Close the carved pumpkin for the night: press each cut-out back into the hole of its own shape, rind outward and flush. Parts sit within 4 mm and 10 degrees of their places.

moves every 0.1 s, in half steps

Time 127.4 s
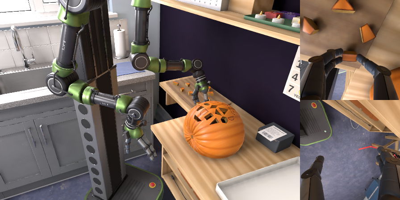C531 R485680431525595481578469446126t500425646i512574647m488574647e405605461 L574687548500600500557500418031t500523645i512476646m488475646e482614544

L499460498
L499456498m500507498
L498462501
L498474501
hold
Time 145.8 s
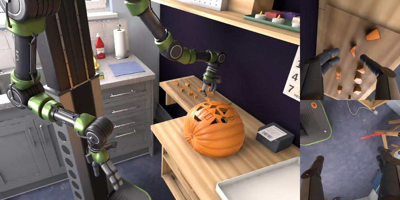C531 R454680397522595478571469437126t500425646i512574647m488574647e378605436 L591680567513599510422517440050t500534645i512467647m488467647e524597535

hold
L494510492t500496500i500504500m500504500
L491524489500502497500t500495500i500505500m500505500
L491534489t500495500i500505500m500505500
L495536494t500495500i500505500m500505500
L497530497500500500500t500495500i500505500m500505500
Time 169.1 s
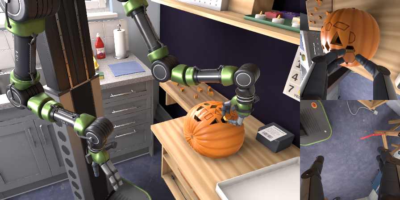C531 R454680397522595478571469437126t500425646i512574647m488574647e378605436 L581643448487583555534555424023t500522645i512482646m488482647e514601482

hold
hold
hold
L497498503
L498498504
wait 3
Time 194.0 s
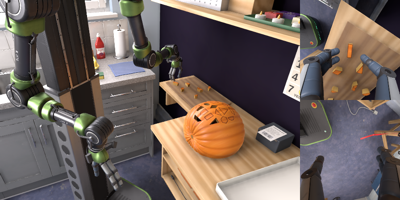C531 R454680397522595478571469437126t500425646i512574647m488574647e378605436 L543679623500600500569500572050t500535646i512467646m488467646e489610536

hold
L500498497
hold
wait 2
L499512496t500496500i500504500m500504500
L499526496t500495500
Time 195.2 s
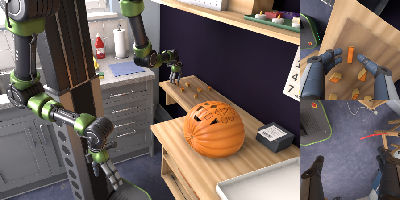C531 R454680397522595478571469437126t500425646i512574647m488574647e378605436 L544688622500600500569500572034t500525646i512474646m488475646e490609537

Lt500495500i500504500m500504500
L499500498t500495500i500504500m500504500
Lt500495500i500504500m500504500
Lt500495500i500504500m500504500
Lt500495500i500504500m500504500
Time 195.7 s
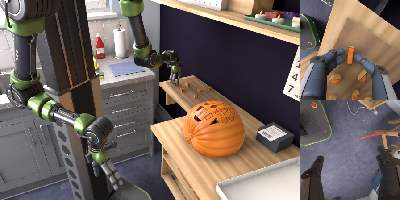C531 R454680397522595478571469437126t500425646i512574647m488574647e378605436 L544688622500600500569500572020t500518646i512480646m488481646e490609537

Lt500495500i500504500m500504500
Lt500495500i500504500m500504500
Lt500495500i500504500m500504500
Lt500495500i500504500m500504500
L499496498t500500499i500501500m500499500
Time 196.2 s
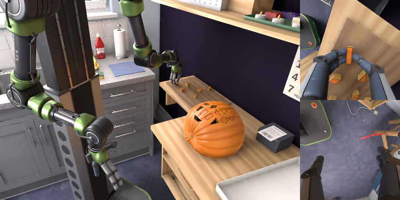C531 R454680397522595478571469437126t500425646i512574647m488574647e378605436 L544688622500600500569500572011t500513646i512484647m488485647e490609537

L499492498t500496498i500502499m500502499
L499482498t500493497i500504498m500505498
L499468498t500491497i500506498m500507498
L499458498t500492497
L499456498m500507498
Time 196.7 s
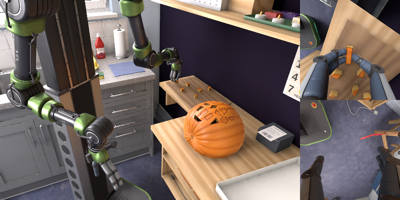C531 R454680397522595478571469437126t500425646i512574647m488574647e378605436 L544683622500600500569500572010t500511645i512484646m488484647e490609536

L499464498
L497478500
hold
hold
L499498498
hold
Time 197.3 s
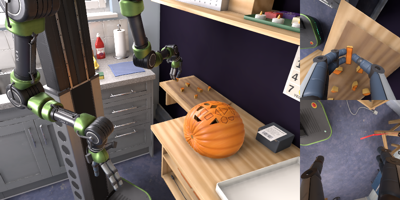C531 R454680397522595478571469437126t500425646i512574647m488574647e378605436 L544679622500600500569500572010t500511645i512484646m488485646e489610536

L500496494503504500500
L505490488508514504500
L512480477515530505500
L518470466523546509500
L525462455530560511500
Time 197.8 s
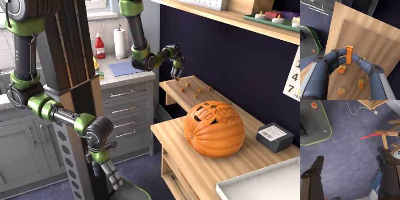C531 R454680398522595478571469437126t500425646i512574647m488574647e378605436 L546676619497599510582497557010t500511645i512484646m488485646e488611531

L528454447537572513500
L532452439541580515500
L531452434546584514500
L531456432547584512500
L530462430547584512500
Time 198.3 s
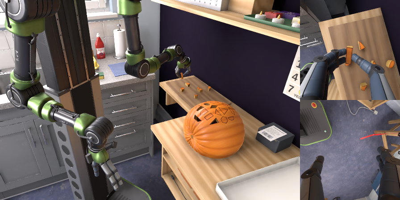C531 R454680397522595478571469437126t500425646i512574647m488574647e378605436 L553666606503590543600498498010t500511645i512484646m488485646e480614517

L528468429547584512500
L527474427549584511500
L526480425550584510500
L523484425552584508500
L523486425553582510500
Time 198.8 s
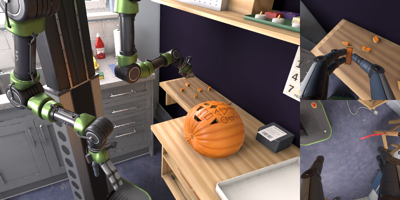C531 R454680397522595478571469437126t500425646i512574647m488574647e378605436 L560661590532570564578519441010t500511645i512484646m488485646e469614504

L522488424553582507500
L522490424553582507500
L522490424555582506500
L522488427555582506500
L522488427554582504500
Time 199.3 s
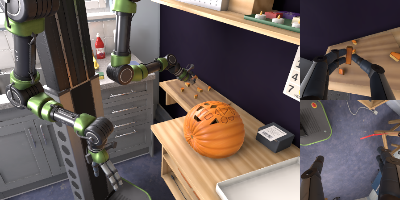C531 R454680397522595478571469437126t500425646i512574647m488574647e378605436 L566658573568546557531552421010t500511645i512484646m488485646e461612497

L523484428554582502500
L523482428554584502500
L524480430555584500500
L525480431554584499500
L525478434553582497500t500494497i500507497m500508497
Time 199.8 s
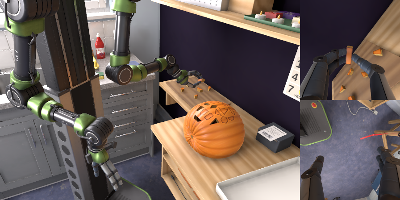C531 R454680397522595478571469437126t500425646i512574647m488574647e378605436 L572653556593530520486582445010t500511645i512484646m488485646e460612496

L524476435551582498500
L522476437551584498500
L523476438553584497500
L522478439551586496500
L520478441550586494500
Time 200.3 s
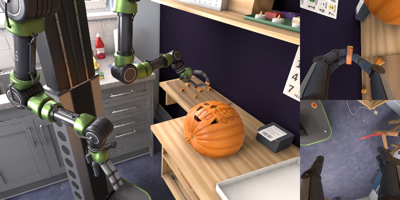C531 R454680397522595478571469437126t500425646i512574647m488574647e378605436 L577648541591529471468595497009t500512645i512485646m488485646e465613502

L519480439547586494500
L521480438547586494500
L521480438546586492500
L519482436546586492500
L519482436543586492500
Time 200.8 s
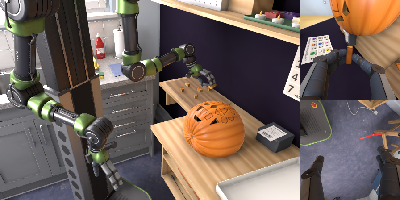C531 R454680397522595478571469437126t500425646i512574647m488574647e378605436 L581645526560543432489588547009t500512645i512485646m488485646e475614511

L518482435543588492500
L517482433542588491500
L518482432543588489500
L517482430542588488500i500505499m500506498
L515480432541588489500
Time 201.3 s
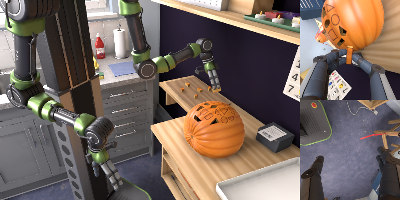C531 R454680397522595478571469437126t500425646i512574647m488574647e378605436 L584642511513565425535567565010t500512645i512485646m488485646e489613515

L514480433541586489500
L515476437539582490500
L513476441535576491500
L513476450529566491500
L508484457523552493500
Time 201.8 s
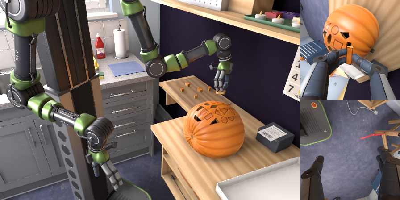C531 R454680397522595478571469437126t500425646i512574647m488574647e378605436 L587638499480583448573548548010t500512645i512485646m488485646e503610513

L500502466515532496500
L495514475507514496500
L491518487
L494512492
hold
